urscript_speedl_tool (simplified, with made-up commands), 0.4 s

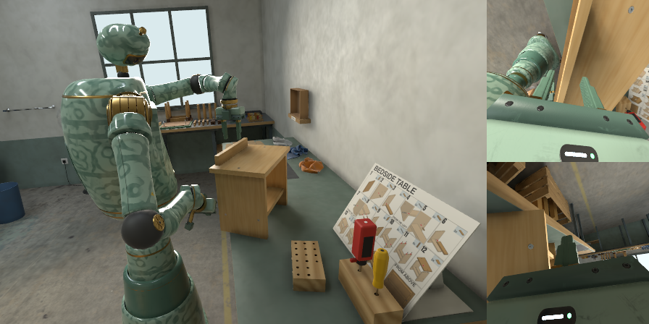R -176 536 967, 13 70 70, -99 2 17, 0. L -64 264 1108, 0 100 -1, 92 -1 -40, 50. Base. Camera 1443, -2 32 95, 100 7 0

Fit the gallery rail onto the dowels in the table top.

right: speedl(in_tool([-0.005, -0.001, 0.080, 0.33, 0.03, 0.38]), a=5)
right: rq_move(255)
left: speedl(in_tool([0.000, -0.001, 0.000, 0.00, 0.00, 0.00]), a=5)
left: rq_move(139)
set_base([0.000, 0.000, 0.000])
